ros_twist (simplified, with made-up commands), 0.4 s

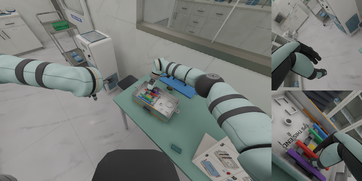R 542 -111 58, 8 -12 -99, -76 64 -14, 6, tips 13 27 104, 13 53 105, 6 37 59. L 387 204 226, 0 0 -100, -64 -76 0, 24, tips 12 -21 105, 18 -57 105, 4 -57 105. Base. Head 0 44. Camera 141 1 581, 62 0 -78, 0 -100 0

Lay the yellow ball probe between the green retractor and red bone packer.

right_twist: {linear: {x: -0.001, y: -0.001, z: 0.047}, angular: {x: 0.00, y: 0.00, z: 0.00}}
right_gripper: {position: 0.008}
right_thumb: {thumb_x: 0.002, thumb_y: -0.002, thumb_z: -0.001}
right_index: {index_x: 0.000, index_y: 0.000, index_z: 0.000}
right_middle: {middle_x: 0.000, middle_y: 0.000, middle_z: 0.000}
left_twist: {linear: {x: 0.000, y: 0.000, z: 0.000}, angular: {x: 0.00, y: 0.00, z: 0.00}}
left_gripper: {position: 0.023}
left_thumb: {thumb_x: 0.000, thumb_y: 0.000, thumb_z: 0.000}
left_index: {index_x: 0.000, index_y: 0.000, index_z: 0.000}
left_middle: {middle_x: 0.000, middle_y: 0.000, middle_z: 0.000}
cmd_vel: {linear: {x: 0.000, y: 0.000}, angular: {z: 0.000}}
head: {pan: 0.00, tilt: 0.00}
